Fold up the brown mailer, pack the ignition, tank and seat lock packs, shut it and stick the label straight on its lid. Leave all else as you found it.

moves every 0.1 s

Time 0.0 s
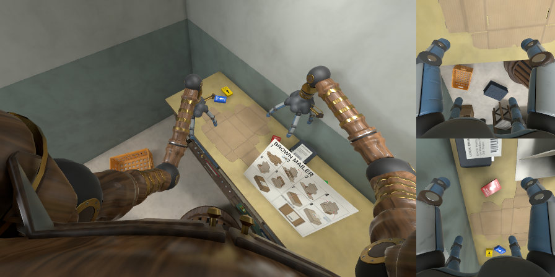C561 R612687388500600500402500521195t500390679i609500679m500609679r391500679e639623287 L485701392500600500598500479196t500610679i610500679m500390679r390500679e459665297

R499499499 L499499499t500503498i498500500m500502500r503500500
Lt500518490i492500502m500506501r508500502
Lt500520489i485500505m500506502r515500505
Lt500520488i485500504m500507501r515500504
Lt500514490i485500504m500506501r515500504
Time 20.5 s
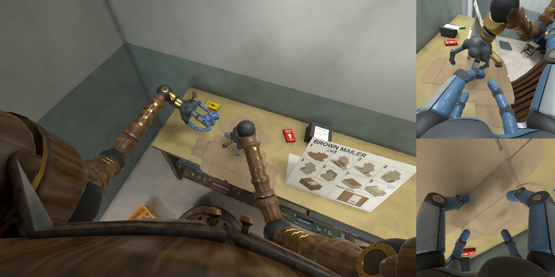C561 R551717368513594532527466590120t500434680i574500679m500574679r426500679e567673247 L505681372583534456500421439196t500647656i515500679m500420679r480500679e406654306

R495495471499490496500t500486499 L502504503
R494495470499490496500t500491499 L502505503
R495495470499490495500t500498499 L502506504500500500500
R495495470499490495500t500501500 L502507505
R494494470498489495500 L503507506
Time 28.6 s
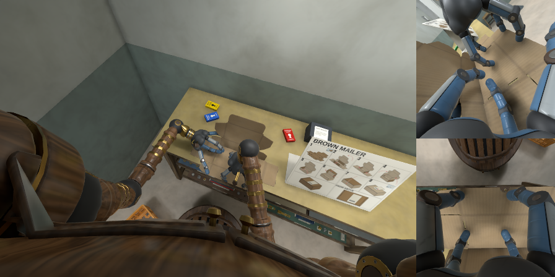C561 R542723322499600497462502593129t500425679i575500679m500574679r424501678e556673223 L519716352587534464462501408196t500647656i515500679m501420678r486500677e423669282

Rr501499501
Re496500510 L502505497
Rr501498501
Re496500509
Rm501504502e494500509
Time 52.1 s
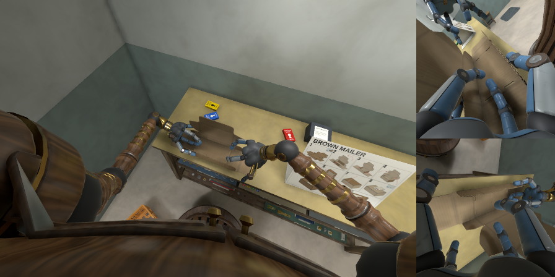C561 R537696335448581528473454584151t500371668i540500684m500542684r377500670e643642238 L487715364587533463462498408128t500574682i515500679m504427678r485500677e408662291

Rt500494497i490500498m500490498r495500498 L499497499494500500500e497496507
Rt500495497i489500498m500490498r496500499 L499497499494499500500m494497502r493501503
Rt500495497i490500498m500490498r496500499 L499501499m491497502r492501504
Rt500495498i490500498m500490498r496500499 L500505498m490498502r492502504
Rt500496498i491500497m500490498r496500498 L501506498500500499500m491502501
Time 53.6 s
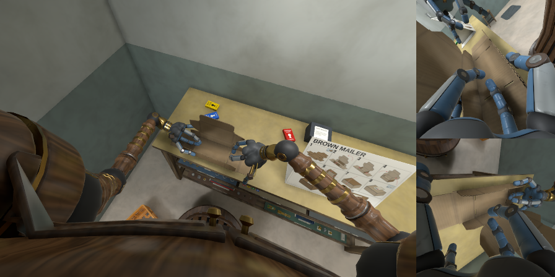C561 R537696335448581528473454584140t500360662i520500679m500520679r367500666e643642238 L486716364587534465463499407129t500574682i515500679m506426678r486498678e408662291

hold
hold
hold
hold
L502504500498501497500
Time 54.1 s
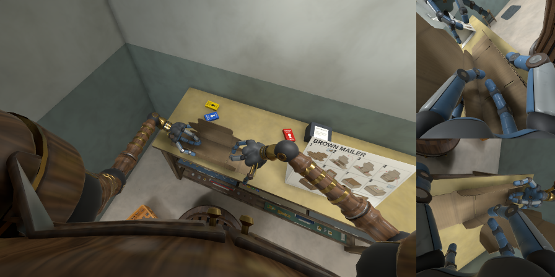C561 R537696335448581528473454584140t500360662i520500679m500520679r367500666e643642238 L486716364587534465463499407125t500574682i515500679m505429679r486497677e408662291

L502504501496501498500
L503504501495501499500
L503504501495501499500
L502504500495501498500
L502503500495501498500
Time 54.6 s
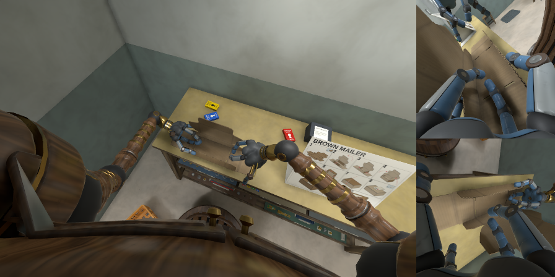C561 R537696335448581528473454584140t500360662i520500679m500520679r367500666e643642238 L487716365587534463464492407123t500574682i515500679m508431679r487496677e407661294

hold
hold
hold
Lm500485500r491507503
Lr492510502
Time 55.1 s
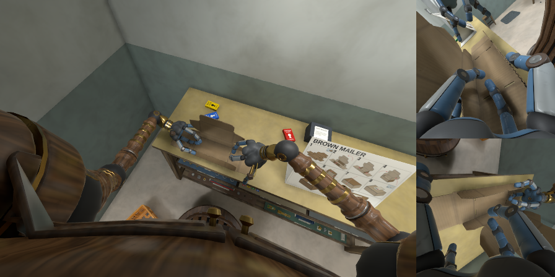C561 R537696335448581528473454584140t500360662i520500679m500520679r367500666e643642238 L487716365586533462464490407131t500574682i515500679m508423679r487498677e407660294

Lm500485499r492510501
L501504497498501498500m500487498r492509501
Lm501493499r491506502
Lm501502501r488502505
hold
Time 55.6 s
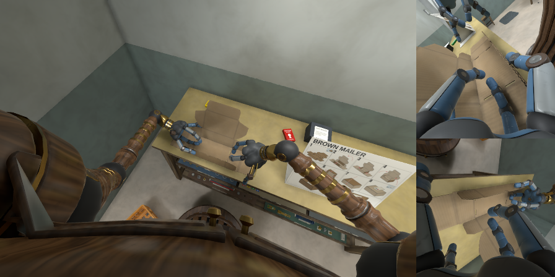C561 R537696335448581528473454584140t500360662i520500679m500520679r367500666e643642238 L487716365586534461462490408146t500574682i515500679m507408678r488504675e407660296

hold
Lr492496504
Lr488493505
Lr488491505
Lr489491504
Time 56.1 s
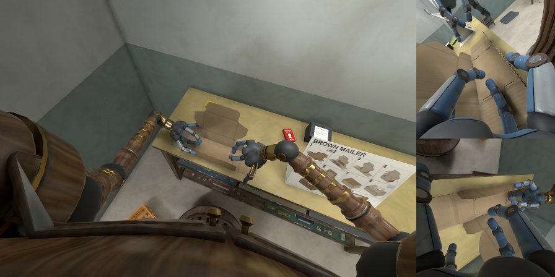C561 R537696335448581528473454584140t500360662i520500679m500520679r367500666e643642238 L487716365586534462463490408145t500573682i515500679m509409678r486498678e407660295

Lm499504501r491493503
Lr493496501
Lm490513501r494499500
Lm490515502r494501501
Lm493513502r492503502
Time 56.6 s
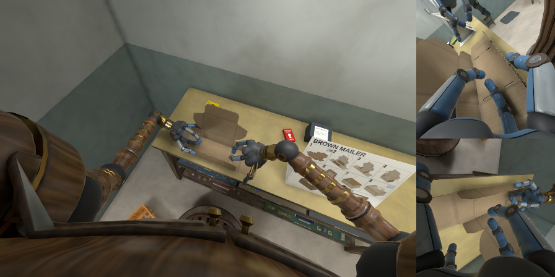C561 R537696335448581528473454584140t500360662i520500679m500520679r367500666e643642238 L487716365586534462463490408138t500573682i515500679m502416679r489499675e407660295

Lt500495500m500507501r490504504
Lm502504500r489504505
Lm503503500r487502506
Lm501505500r486501506
hold
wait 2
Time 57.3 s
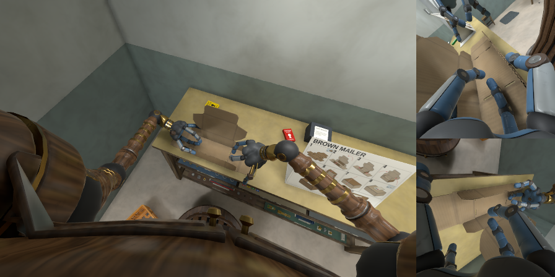C561 R537696335448581528473454584140t500360662i520500679m500520679r367500666e643642238 L487716365586534461463490408136t500573682i515500679m502418679r486502678e407660295

Lm496513500r493497501
Lr494495500
Lr494494500
Lt500495500m497508500r492494502
Lr490495504
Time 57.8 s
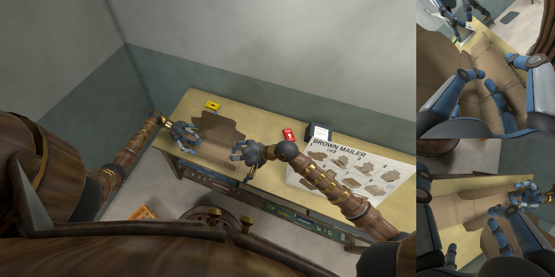C561 R537696335448581528473454584140t500360662i520500679m500520679r367500666e643642238 L487716365586534462463490408129t500572682i515500679m501423680r489499674e407660295

Lr487497506
hold
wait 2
R499505505
R498511512
R496516519
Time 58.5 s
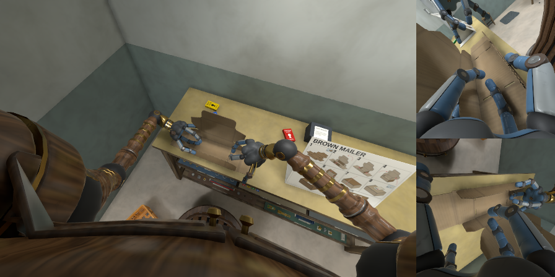C561 R537697337448581528473454584140t500360662i520500679m500520679r367500666e642643240 L487716365586534462463490408129t500571682i515500679m501423680r487499677e407660295

R494520522
R491522517
R489520510
R489517506
R491513503
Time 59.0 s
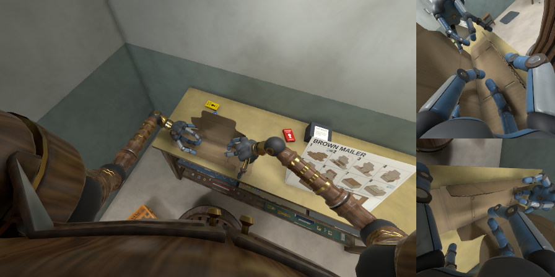C561 R532709346448581527473454584140t500360662i520500679m500520679r367500666e635647247 L487716365586534462463490408129t500571682i515500679m501423680r487499677e407660295

R495507501
hold
hold
hold
Rt500520513r511500507
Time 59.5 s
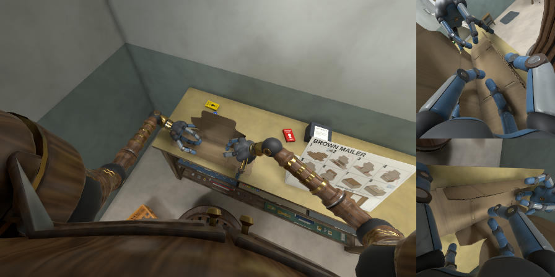C561 R531711346448581528473454584140t500361663i520500679m500520679r368500666e634648247 L487716365586534462463490408129t500571682i515500679m501423680r487499677e407660295

Rt500524515r514500508
Rt500525513r514500507
Rt500526511r515500507
Rt500527509r515500506
Rt500528506r515500505
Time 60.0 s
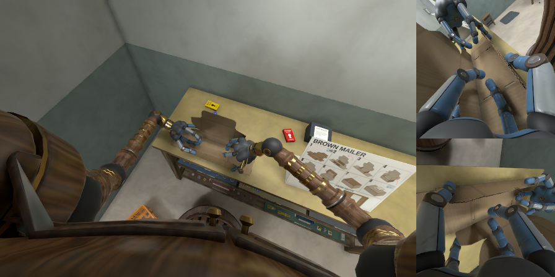C561 R531711346448581528473454584100t500400683i520500679m500520679r389500677e634648247 L487716365586534462463490408129t500571682i515500679m501423680r487499677e407660295

Rt500528504r515500505
Rt500528502r515500504
Rt500528500r515500504
Rt500529498r515500503
Rt500528496r515500503
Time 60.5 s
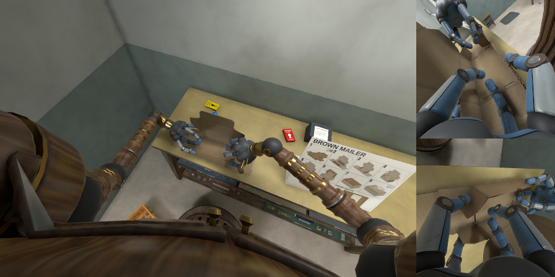C561 R531711346448581527473454584058t500443686i520500679m500520679r410500683e634648247 L487716365586533462463490408128t500571682i515500679m501424679r487498677e407660295

Rt500528494r516500502
Rt500526492r516499501
Rt500520492r516499501
hold
Lr490503503
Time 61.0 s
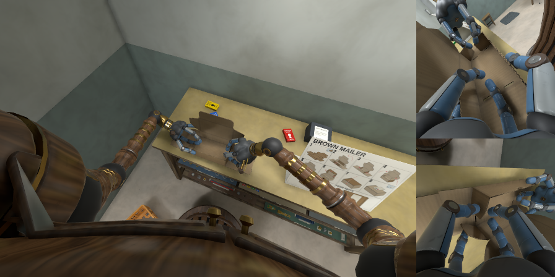C561 R531711346448581527473454584032t500469678i520500679m500520679r426499685e634648247 L487716365586533462463490408129t500573682i515500679m501424679r487498677e407660295

Lr491506503
Lr491507503
Lr490507503
Lm499505500
R497499499 Lr490503503
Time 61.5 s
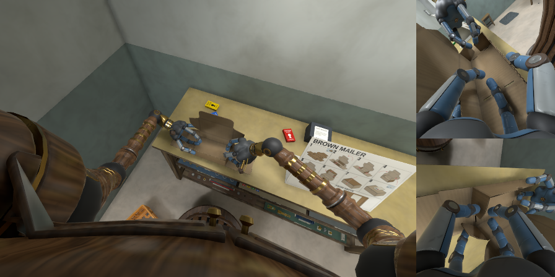C561 R531711346448581527472454584032t500469678i520500679m500520679r427499685e634648247 L487716365586533461462490408130t500574682i515500679m500424679r487502676e407660296

R494498496501500501500
R491498493
R489498491
R489499491500499501500
R491499497500499501500
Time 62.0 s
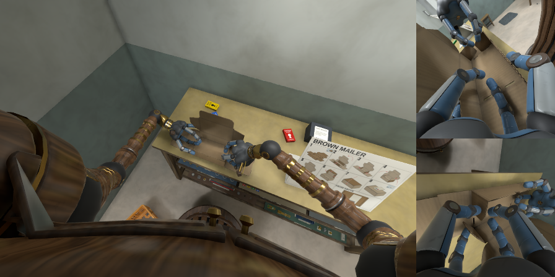C561 R528711343448581527472453584028t500472677i520500679m500520679r427499685e634649246 L486716365585533460461490408131t500575682i515500679m500424679r487502676e407659296

R495499504
R496499507t500484502
R495500509r505501500
R494501509t500485501r507501500
R493502508t500487501
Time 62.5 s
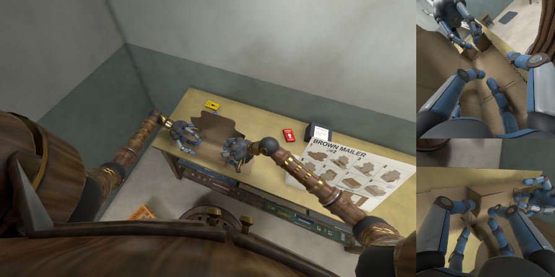C561 R527711347448581527472454584047t500453679i520500679m500520679r430497685e632649249 L487716365585534461462490408132t500575682i515500679m500424679r486503676e407659296

R487503508t500494501
R481505508t500505501
R477507507 L503504497497499496500
R478507507
R481506507t500502501 L502504496
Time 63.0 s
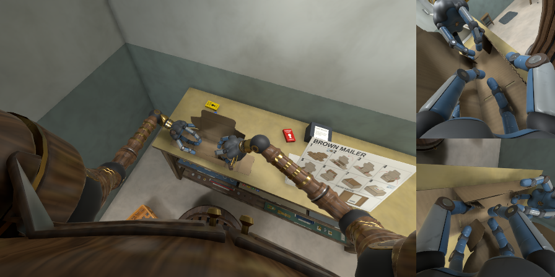C561 R519714351448581527472454584045t500456680i520500679m500520679r434497685e626653254 L487716365585534461462490408130t500573682i515500679m500424679r486504676e407659296

R484505506t500501502r500502500
R491503503t500502501
R497501500t500503501r500502500
R506498497t500503501
R515495495
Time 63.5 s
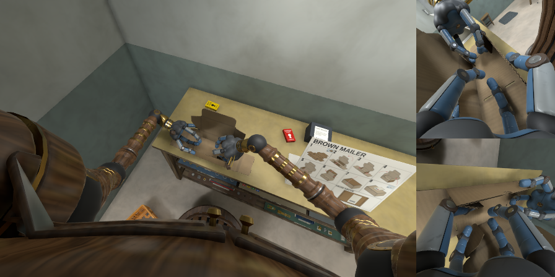C561 R518714352447580527472453584042t500459682i520500679m500520679r436498685e624654255 L487716365585534461462490408132t500573682i515500679m500422679r486504676e407659296

R522494494r500501500
R525493493r504501500
R528492492501500501500r507501499
R532491490501500502500r508501499e522487480
R538489488502499504500e526483474
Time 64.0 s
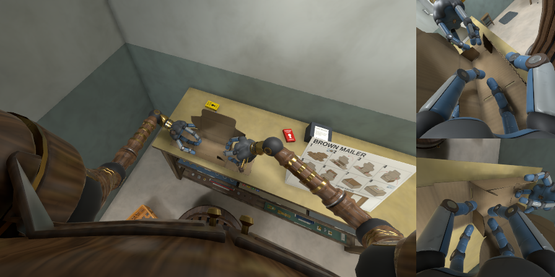C561 R533710348446579529474451583041t500459682i520500679m500520679r443499684e634648247 L487716365585534461462490408132t500573682i515500679m500423679r486504676e407659295

R544487487503499505500
R548488485502499504500
R548491485502499504500 L502503496498499497500
R548495485502499504500 L501498494503499496500
R546499485 L500492491508499495500e500507481
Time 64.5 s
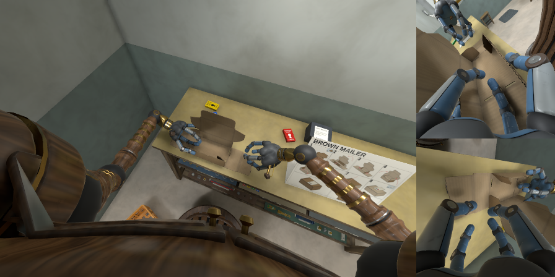C561 R556705341440573532476446581041t500459682i520500679m500520679r444499684e649635229 L486715365586535462462493408131t500572682i515500679m498423679r484504677e407660293

R536500487 L499487489513499493500r496496502e501509473
R525500491500500501500 L496486488517500492500r498491501e505511468
R513501495 L495489487518500491500r500490501e510512467
L495491487518500491500r501491500e512511470
L496493490515500493500r502497500
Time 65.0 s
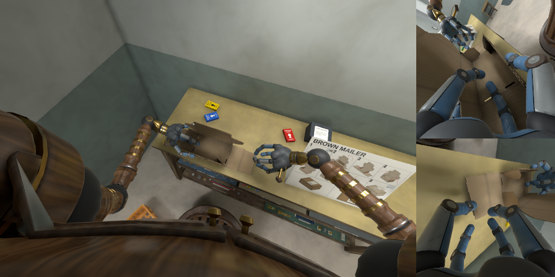C561 R568706338439572532477445580041t500459682i520500679m500520679r444499684e653629223 L485709359591534475465530411130t500571682i515500679m498423679r480493680e411667276

L497496492511501495500r503504499
L498498495
L499499498501501499500r499506500
hold
Lr498504500
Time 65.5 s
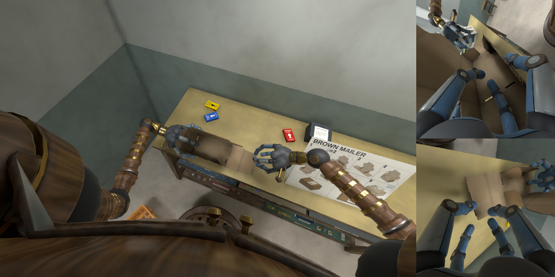C561 R568706338439573532477445581041t500459682i520500679m500520679r444499684e653629223 L484708357592533476465537414129t500571682i515500679m498423679r481500679e413668271

Lr497503500
Lr497503500
L498500498r497501500
hold
Lr501497500
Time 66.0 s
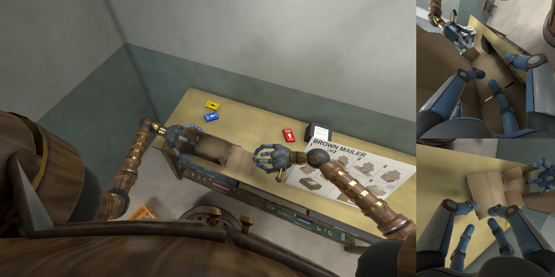C561 R568706338439573532477445581041t500459682i520500679m500520679r444499684e653629223 L484708357591533476465537414129t500571682i515500679m498423679r479502678e413668271

L499500499500500499500r502495501
Lr504494500
Lr504495500
R500499499t500510501i506500500m500506500r515501497 Lr502499500
Rt500517496 Lr499503500
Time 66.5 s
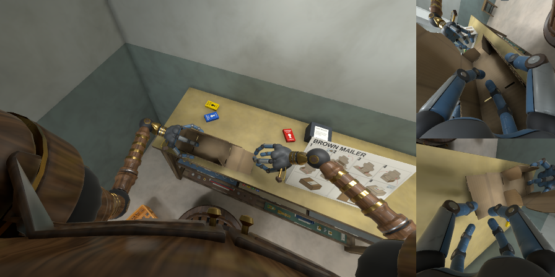C561 R568706337439573532477445581038t500465683i522500678m500522679r452499683e653629223 L484709357592532476465537414129t500571682i515500679m498423679r483496679e413668271

Rt500527487i506500500m500506500r513501497
Rt500527486i506500500m500506500r508500497
Rt500524484i506500500m500506500
Rt500519486i507500499m500506499
Rt500517486i508500500m500507499
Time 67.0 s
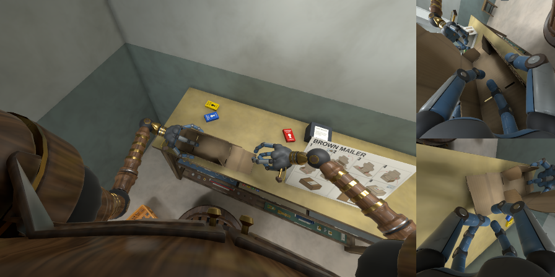C561 R568706337439573532477445581008t500504660i532500678m500531678r462500679e653629223 L484709357592532476465537414129t500571682i515500679m498423679r482499679e413668271

Rt500515488i507500501m500507500
Rt500514488
Rt500514480
Rt500514483
Rt500513483
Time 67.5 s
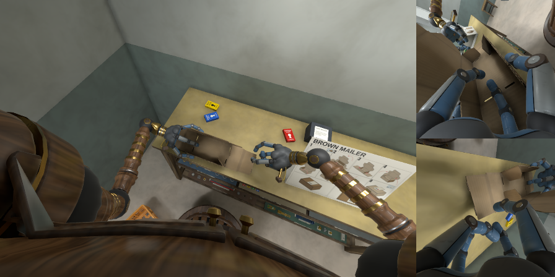C561 R568706337439573532477445581000t500528635i537500679m500537679r462500679e653629223 L484709357592532476465537414129t500571682i515500679m498423679r482499679e413668271

Rt500508487
Lt500517498r496502500
Rt500501495 Lt500522497r495503501
Rt500501495 Lt500522496m500506500r494504501
Lt500514497m499508500r494502502
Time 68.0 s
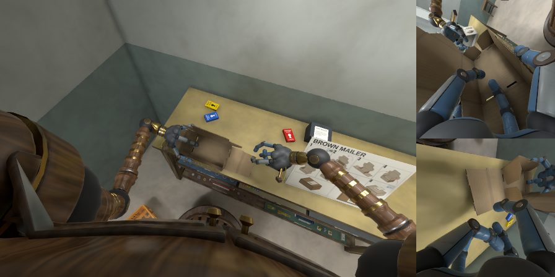C561 R568706337439573532477445581000t500534622i537500679m500537679r462500679e653629223 L484709357592532476465537414151t500596678i515500679m498425679r478503679e413668271

Lt500499500m499508499r496500501
Lt500493501m499508499r499496501
Rt500500501
hold
Lr505499498
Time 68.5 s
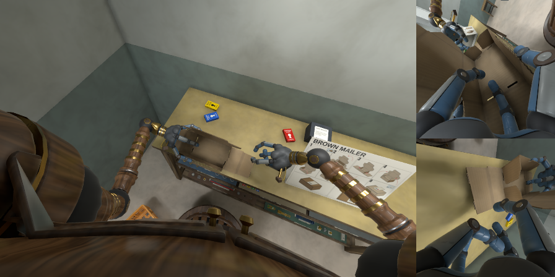C561 R568706337439573532477445581000t500534621i537500679m500537679r462500679e653629223 L484709357592532476465537414146t500592678i515500679m496428679r477499680e413668271

Lr508500497
Lm500506499r509501497
Lm499507500r502501500
Lm499507499r497500501
hold
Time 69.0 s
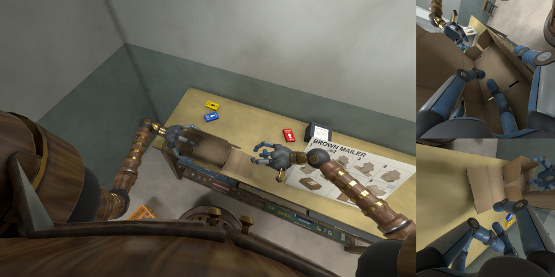C561 R568706337439573532477445581000t500534622i537500679m500537679r462500679e653629223 L484709357592532476465537414143t500592678i515500679m495431678r483500678e413668271

hold
hold
Lt500473501
hold
Lt500480500m500507499
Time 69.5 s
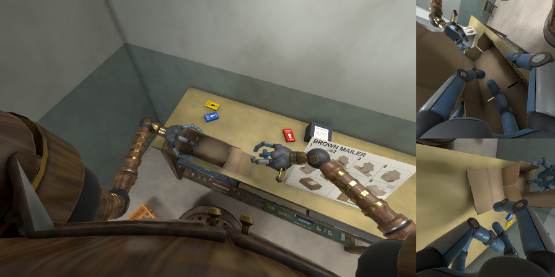C561 R568706337439573532477445581000t500534621i537500679m500537679r462500679e653629223 L484709357592532476465537414128t500577680i515500679m495429678r481500679e413668271

Lt500493500m501512499
Rt500500501
Lm501514499
hold
hold
Rt500500499
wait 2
